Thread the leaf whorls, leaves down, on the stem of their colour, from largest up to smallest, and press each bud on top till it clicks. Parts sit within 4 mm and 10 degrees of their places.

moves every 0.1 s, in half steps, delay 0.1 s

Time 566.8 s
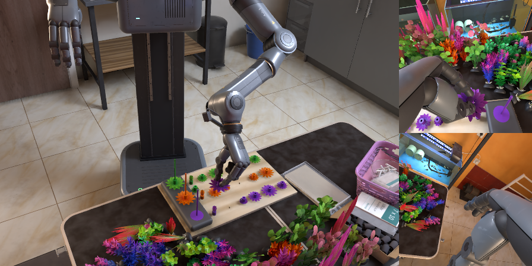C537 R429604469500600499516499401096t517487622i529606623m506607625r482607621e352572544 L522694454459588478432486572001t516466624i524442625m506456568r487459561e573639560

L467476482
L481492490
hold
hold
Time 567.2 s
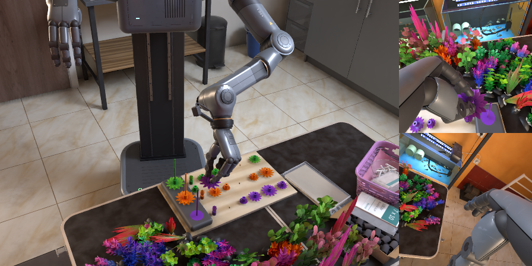C537 R429604469500600499516499401096t517487622i529606623m506607625r482607621e352572544 L516689451459588478432486572001t516466624i524442625m506456568r487459561e570638555

L477500487
L455502477
L455504477
L472508486
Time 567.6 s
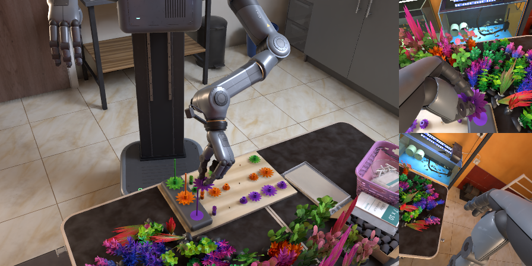C537 R429604469500600499516499401096t517487622i529606623m506607625r482607621e352572544 L510689448458588478432486572001t516466624i524442625m506456568r487459561e566639552

L487508493
L497510499
L500512500
L500512500
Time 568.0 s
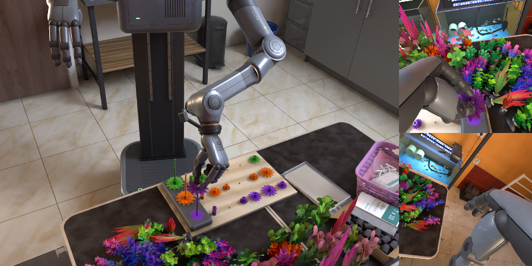C537 R429604469500600499516499401096t517487622i529606623m506607625r482607621e352572544 L507692447459588478432486572001t516466624i524442625m506456568r487459561e563640549

L500508500
hold
hold
hold
L500526500e497502499
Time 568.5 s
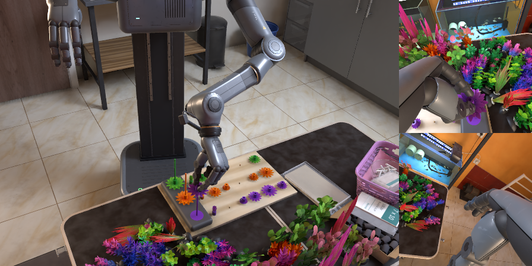C537 R429604469500600499516499401096t517487622i529606623m506607625r482607621e352572544 L507693447459588478432486572000t516466624i524442626m506456568r487459561e562641550

L500558500e487512501
L500586500e475522505
L501598502e466526505
L501586502e468524504
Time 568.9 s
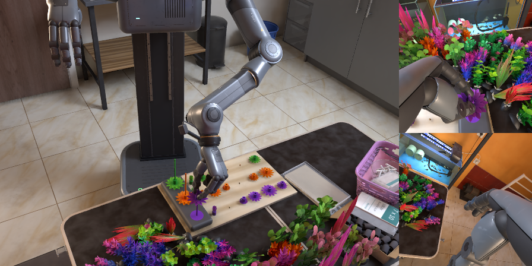C537 R429604469500600499516499401096t517487622i529606623m506607625r482607621e352572544 L507704446459588478432486572000t516466624i524442626m506456568r487459561e559643550

L501564502t502496499e473518501
L500536500t501499500i500502500
L500514500t500501500i500499500
Lt500501500i500499500
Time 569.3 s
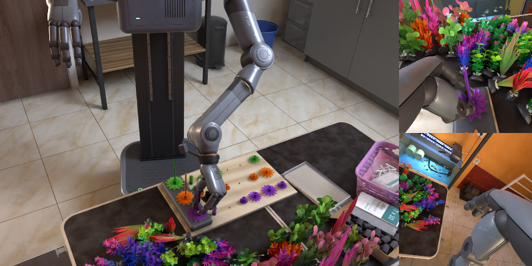C537 R429604469500600499516499401096t517487622i529606623m506607625r482607621e352572544 L507718446458588478432486572001t517466624i525441626m506456568r487459561e554647550

Lt500502500i500498500
Lt500503500i500497500
Lt500503500i500497500
Lt500501500i500497500
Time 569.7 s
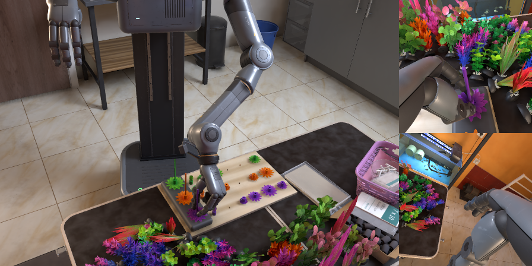C537 R429604469500600499516499401096t517487622i529606623m506607625r482607621e352572544 L507719446459588478432486572004t517469624i525439626m506456568r487459561e553647550

L504498503
L517492511
L533486523m500500503r500501502
L542486552i500501499m500500505r500501504
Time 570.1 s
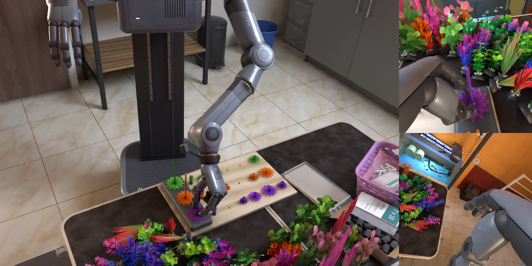C537 R429604469500600499516499401096t517487622i529606623m506607625r482607621e352572544 L509718447459588478432486572007t517470624i525437626m506456568r487459561e555647551

L544486581m500500505r500501505e569494567
L536492599m500500504e568492577
L525496607i500501500r500500502e557494583
L515502610500500500500e546494584
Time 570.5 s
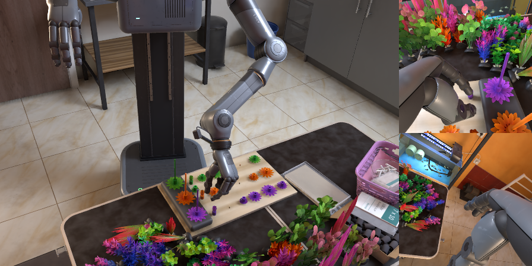C537 R429604469500600499516499401096t517487622i529606623m506607625r482607621e352572544 L518715463459588478432486572006t517470624i525438625m506456573r487460565e568646564

L512504610r500500501e541490582
L511510611e534488582
L511514606e527486579
L508518585e518488561
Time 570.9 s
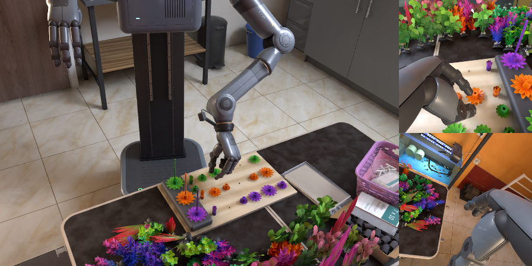C537 R429604469500600499516499401096t517487622i529606623m506607625r482607621e352572544 L521716486459588477431487572006t517470624i525438625m506456574r487460567e577644582

L506520556
L502514529
L500506509
hold
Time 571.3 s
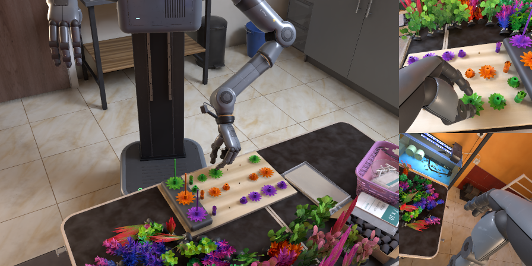C537 R429604469500600499516499401096t517487622i529606623m506607625r482607621e352572544 L522719499459588477431486572006t517470624i525438625m506456574r487460567e580642592

hold
L503514494
L506526490
L505526493
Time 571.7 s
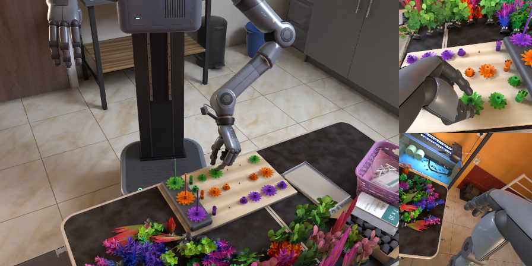C537 R429604469500600499516499401096t517487622i529606623m506607625r482607621e352572544 L523722499459588478432486572006t517470624i525438625m506456574r487460567e579643592

L503520496t500496500i500503500
L500512500t500494500i499505500
Lt500494500i499505500
Lt500499499i499506500
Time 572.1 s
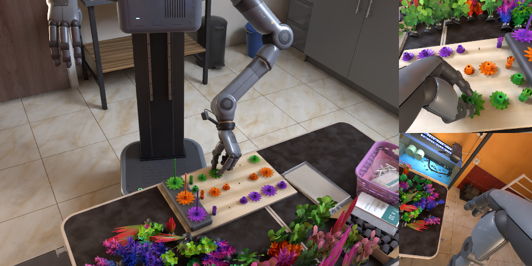C537 R429604469500600499516499401096t517487622i529606623m506607625r482607621e352572544 L523725498459588477432486572002t517467624i525441625m506456574r487460567e577645591

Lt501495498i500504498
L500504500t501490497i499507497m500500497r500500497
Lt501489497i499507496
L501500502m500500497r500500497
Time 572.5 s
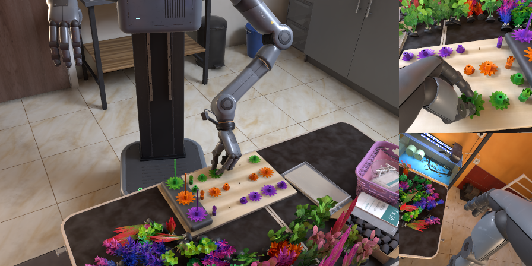C537 R429604469500600499516499401096t517487622i529606623m506607625r482607621e352572544 L523725498459588477432486572000t516467624i524443625m506456573r487460565e577645591

L501488502m500500497r500500497
L500472500t502492498i499506498m500500497r500500497
L496454497t503495499i500504499m500500497r500500497e518480495
L488438495m500500497r500499498e519478489
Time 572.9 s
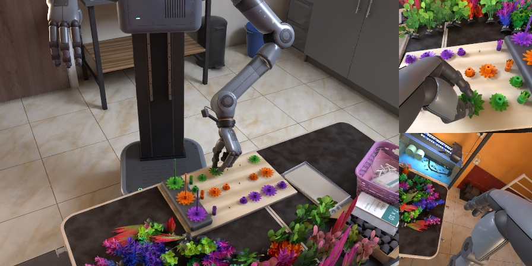C537 R429604469500600499516499401096t517487622i529606623m506607625r482607621e352572544 L523721498459588478432486572000t515465623i524442625m506456569r487460561e578644592

L469426485t502496499m500500499e509488479
L447420474r500499500e495502466
L435422469e484512454
L431426470e476518449
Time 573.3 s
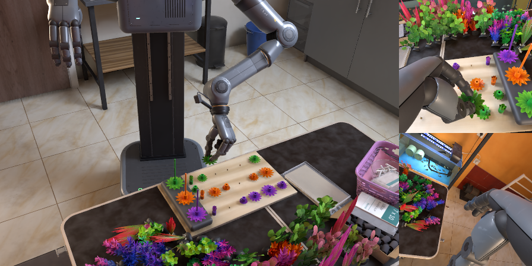C537 R429604469500600499516499401096t517487622i529606623m506607625r482607621e352572544 L515705494459588477432486572000t517466624i525441625m506456568r487459560e580641587

L427432467e466524443
L427440467e460524440
L439458472e462520448
L457476480e471514464
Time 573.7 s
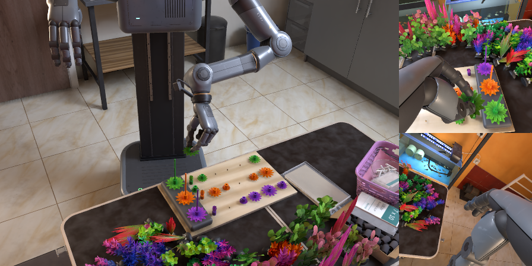C537 R429604469500600499516499401096t517487622i529606623m506607625r482607621e352572544 L500691487459588478432486572000t517466624i525442625m506456568r487459560e573646575

L476490490
hold
hold
hold
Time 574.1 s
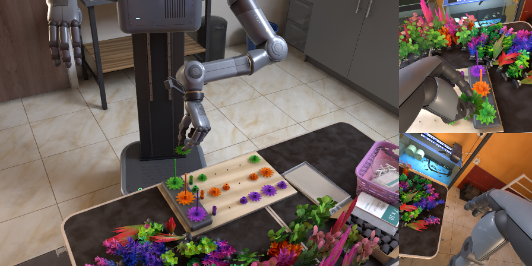C537 R429604469500600499516499401096t517487622i529606623m506607625r482607621e352572544 L495689486459588478432486572000t517466624i525442625m506456568r487459560e569648570

hold
hold
L483502482
L469502465
L467504466
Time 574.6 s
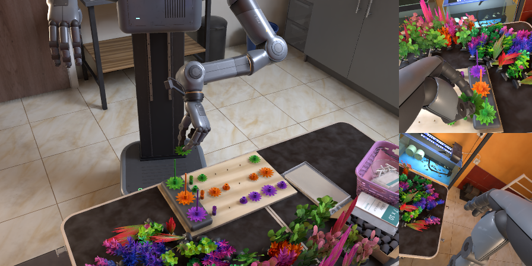C537 R429604469500600499516499401096t517487622i529606623m506607625r482607621e352572544 L494689484459588478432486572000t517466624i525442625m506456568r487459560e568648569

L479506478
L490508490
L499510498
L501512502
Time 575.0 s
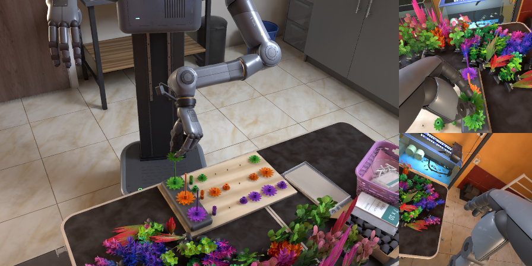C537 R429604469500600499516499401096t517487622i529606623m506607625r482607621e352572544 L489691479459588478432486572000t517466624i525442625m506456568r487459560e563650564

L498512501
L498508501
L500502500
hold
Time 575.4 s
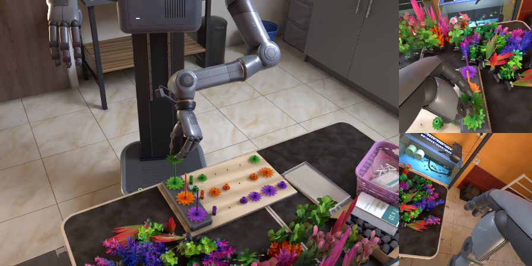C537 R429604469500600499516499401096t517487622i529606623m506607625r482607621e352572544 L489693479459588478432486572001t517466624i525442625m506456568r487459560e562651564

hold
hold
L500522500e502498499
L500546500
L500568500
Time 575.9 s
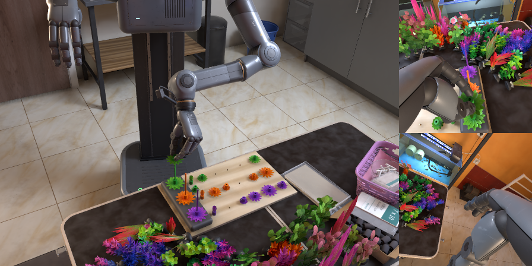C537 R429604469500600499516499401096t517487622i529606623m506607625r482607621e352572544 L489695479459588478432486572001t517466624i525442625m506456568r487459560e562650564

L501580502
L501570502e488510507
L499552503t501496499i500504499m500500501
L500528500t500499500i500501500
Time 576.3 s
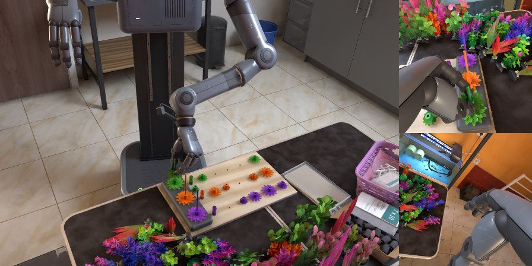C537 R429604469500600499516499401096t517487622i529606623m506607625r482607621e352572544 L489710479459588478432486572001t517466624i525442625m506456568r487459560e559653566

L500510500t500501500i500499500m500500499
Lt500501500i500499500m500500499
L500500500t500502500i500498500
Lt500502500i500498500
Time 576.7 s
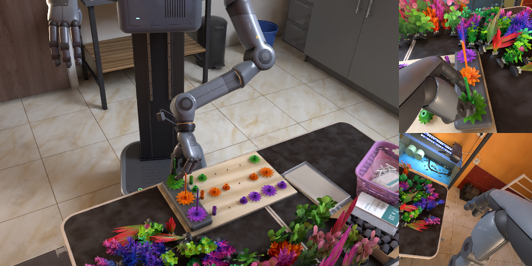C537 R429604469500600499516499401096t517487622i529606623m506607625r482607621e352572544 L489714479459588478432486572003t516467624i525440625m506456567r487459560e559654566

hold
hold
L519494510
L542490522
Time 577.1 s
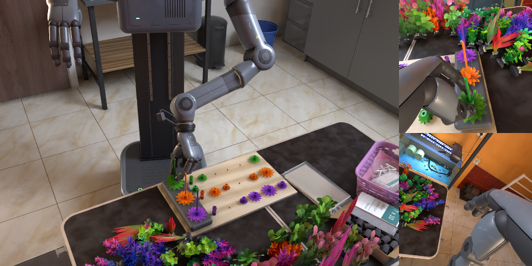C537 R429604469500600499516499401096t517487622i529606623m506607625r482607621e352572544 L489714479459588478432486572005t516469624i525438625m506456567r487459560e559654566

L572492531m500500503r500501503e558476539
L592496534m500500505r500501504e570466548
L601502534m500500506r500501505e568460554
L604504532e564454554
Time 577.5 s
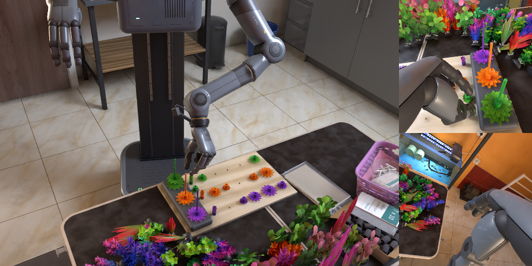C537 R429604469500600499516499401096t517487622i529606623m506607625r482607621e352572544 L503712485459588478432486572005t516469624i525438625m506456570r487460563e570649574

L606506531m500500503r500500502e558450552
L605508529e552448549
L605508529r500500501e546446546
L607510528e540444544
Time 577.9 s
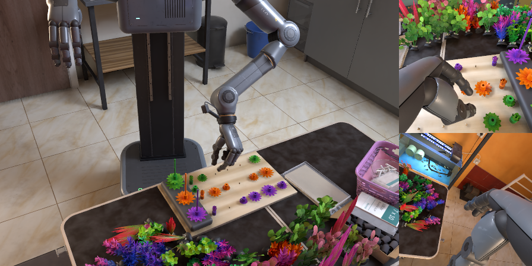C537 R429604469500600499516499401096t517487622i529606623m506607625r482607621e352572544 L526713491459588478432486572005t516469624i525438625m506457575r487460566e582638586

L607512528e532448542
L607512528e526452538
L602514528e521456534
L597516527e514466529
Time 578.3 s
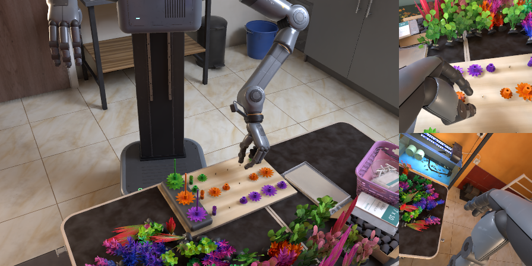C537 R429604469500600499516499401096t517487622i529606623m506607625r482607621e352572544 L549716497459588478432486572005t516469624i525438625m506457575r487460567e590627595

L576518522e507480521
L553516517
L526508506
hold
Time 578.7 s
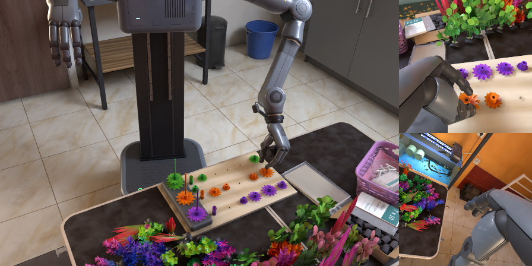C537 R429604469500600499516499401096t517487622i529606623m506607625r482607621e352572544 L565719502459588478432486572005t516469624i525438625m506457575r487460567e592622599

hold
hold
L502514495
L504526491
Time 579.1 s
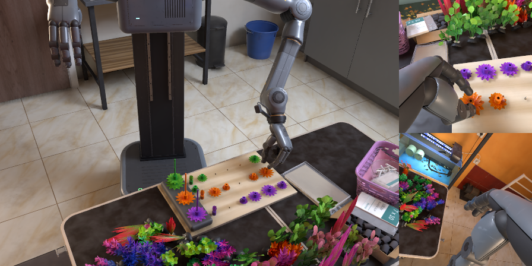C537 R429604469500600499516499401096t517487622i529606623m506607625r482607621e352572544 L566720502459588478432486572005t516469624i525438625m506457575r487460567e592622600

L502526492
L503520496t501496500i500504500
L502512499t500494500i499506500
Lt500494500i499506500
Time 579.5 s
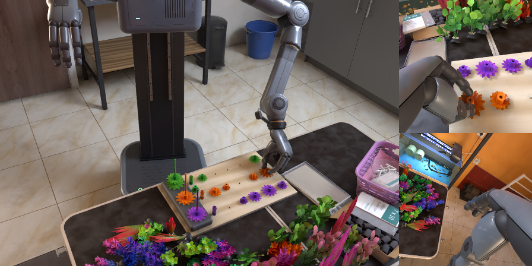C537 R429604469500600499516499401096t517487622i529606623m506607625r482607621e352572544 L567725500459588478432486572003t517468624i525440625m506457575r487460567e590627598

Lt500499499i499505499
L500504500t501494498i500505498m500500499
Lt501490497i499509496m500500497r500500497
Lt502489497
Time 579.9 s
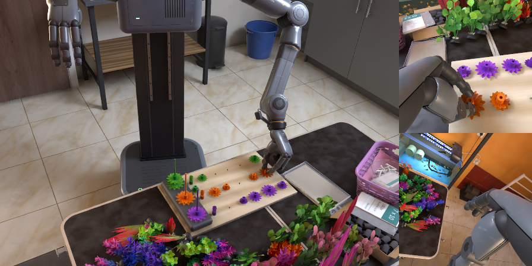C537 R429604469500600499516499401096t517487622i529606623m506607625r482607621e352572544 L567725500459588477432486572001t516468624i524443625m506456574r487460567e590627598

L501500502m500500497r500500497
L501488502m500500497r500500497
L500474500m500500497r500500497
L493456495t502492498i500507498m500500497r500500497
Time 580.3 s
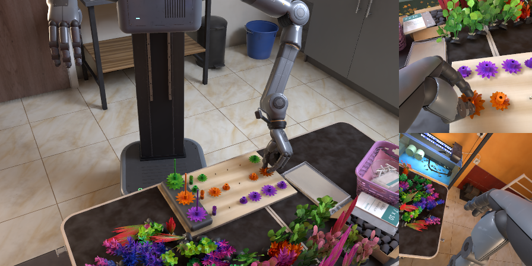C537 R429604469500600499516499401096t517487622i529606623m506607625r482607621e352572544 L567723500459588478432486572000t516466624i524443625m506456570r487460562e590626599

L481444490t502495499i500504499m500500497r500500497
L455442477r500499499e513470477
L431446465e506488465
L418452459m500500501r500499501e498506460
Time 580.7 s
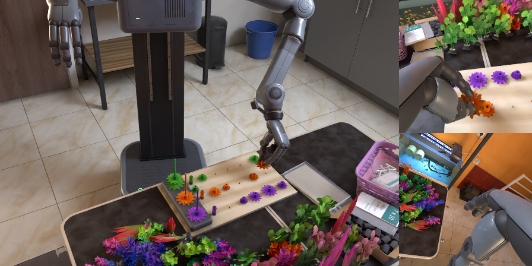C537 R429604469500600499516499401096t517487622i529606623m506607625r482607621e352572544 L560712497459588477432487572001t517466624i524442625m506456567r487459560e593619597

L412458457e493520458
L412460457e488528454
L412460457e482534451
L411462455e477536446
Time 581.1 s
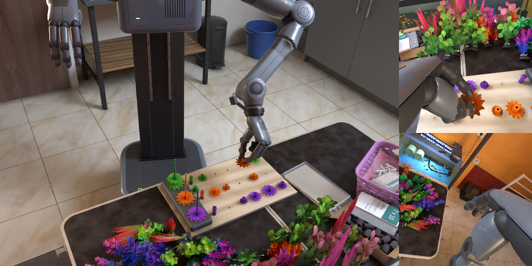C537 R429604469500600499516499401096t517487622i529606623m506607625r482607621e352572544 L542703488459588478432486572001t517466624i524442625m506456568r487459560e592623588

L411462455e472536440
L411464455e465536437
L410466456e460536435
L411470455e454534434
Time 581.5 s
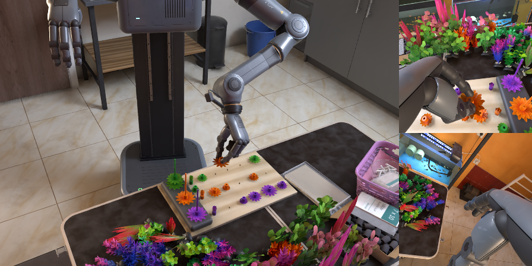C537 R429604469500600499516499401096t517487622i529606623m506607625r482607621e352572544 L522695478459588478432486572001t517466624i524442625m506456568r487459560e586631575

L415474458e453528435
L432480467
L455486477
L478494489
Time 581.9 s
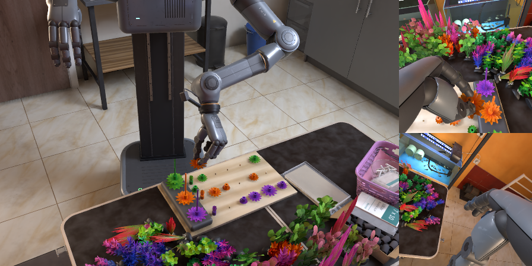C537 R429604469500600499516499401096t517487622i529606623m506607625r482607621e352572544 L506690470459588478432486572001t517466624i524442625m506456568r487459560e576637562

L494498497
hold
hold
L483500482
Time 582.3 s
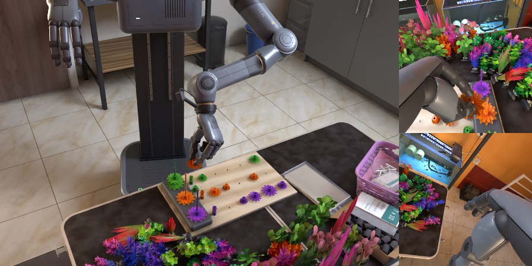C537 R429604469500600499516499401096t517487622i529606623m506607625r482607621e352572544 L504689469459588478432486572001t517466624i524442625m506456568r487459560e574638559

L467502466
L469504465
L480506477
L490508490
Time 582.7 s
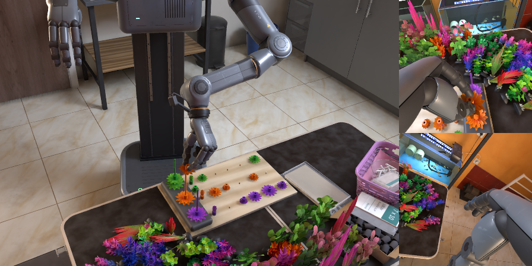C537 R429604468500600499516499401096t517487622i529606623m506607625r482607621e352572544 L499690463459588478432486572001t517466624i524442625m506456568r487459560e568639555

L497510499
L501512502
L500512500
L500508500
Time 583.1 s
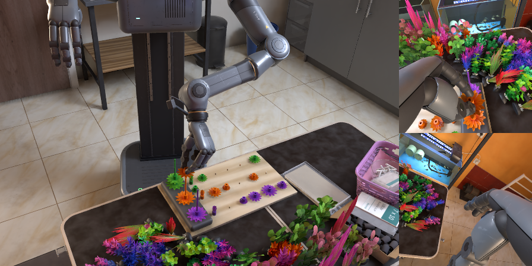C537 R429604469500600499516499401096t517487622i529606623m506607625r482607621e352572544 L498692463459588478432486572001t517466624i524442625m506456568r487459560e567640554

hold
hold
hold
L500522500e499500498
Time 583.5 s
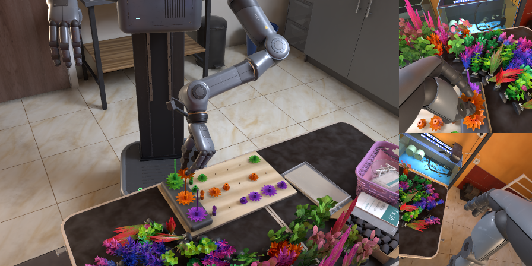C537 R429604469500600499516499401096t517487622i529606623m506607625r482607621e352572544 L498693463459588478432486572001t517466624i524442625m506456568r487459560e566641554

L500546500
L500568500
L500580500
L501572502
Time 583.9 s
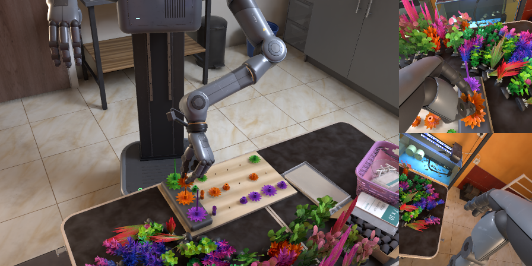C537 R429604469500600499516499401096t517487622i529606623m506607625r482607621e352572544 L498704463459588478432486572001t517466624i524442625m506456568r487459560e565643554

L501550502t501496499e486510503
L500528500t500499500i500501500e493502499
Lt500501500i500499500
Lt500501500i500499500
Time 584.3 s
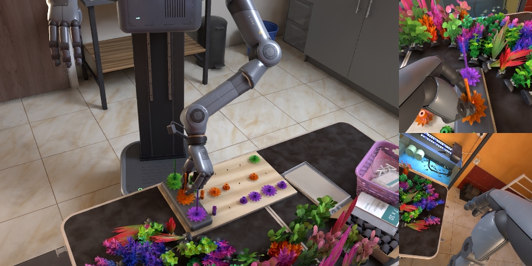C537 R429604469500600499516499401096t517487622i529606623m506607625r482607621e352572544 L498714462459588478432486572002t517467624i524442626m506456568r487459560e561646555

Lt500502500i500498500
L501500502t500502500i500497500
Lt500503500
L500500500t500501500m500500503r500501503
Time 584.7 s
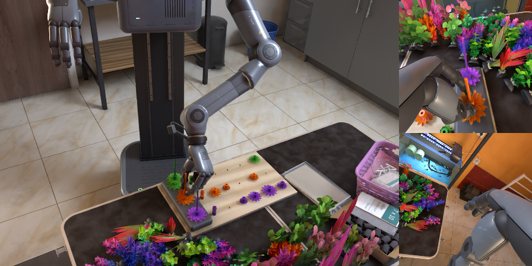C537 R429604469500600499516499401096t517487622i529606623m506607625r482607621e352572544 L498714463459588478432486572005t516469624i525439626m506456568r487459560e561646555

Lm500500505r500501504
L510498506t500499499i500500499m500500505r500501505
L529492516
L557490525t500499500m500500502r500500502
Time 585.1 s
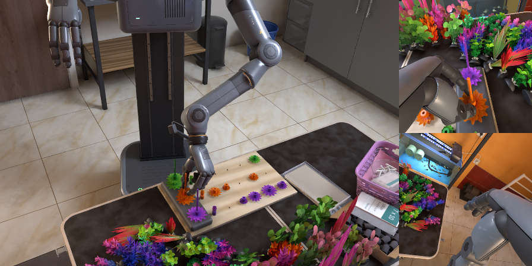C537 R429604469500600499516499401096t517487622i529606623m506607625r482607621e352572544 L500713463459588478432486572006t517470624i525438625m506457573r487460565e562646556

L583494530e562476541
L600500532e566468546
L605504529e561464549
L608508525e552462549
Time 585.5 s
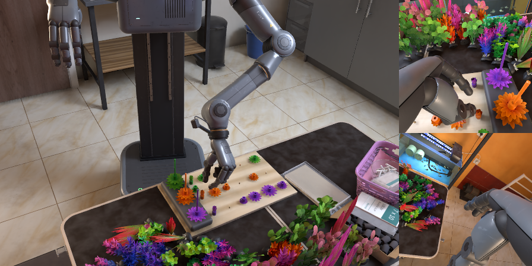C537 R429604469500600499516499401096t517487622i529606623m506607625r482607621e352572544 L518712470459588478432486572005t517469624i525438625m506457574r487460566e573641564

L609510524e547462547
L608510525e542462543
L608512525e536464540
L608514522e529466536
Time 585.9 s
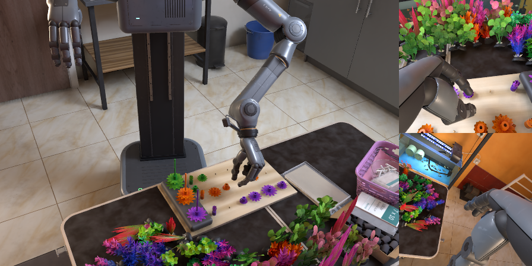C537 R429604469500600499516499401096t517487622i529606623m506607625r482607621e352572544 L541714475459588478432486572005t517469624i525438625m506457574r487460566e584633574

L606516522e524470530
L591520520
L565518514
L539514508
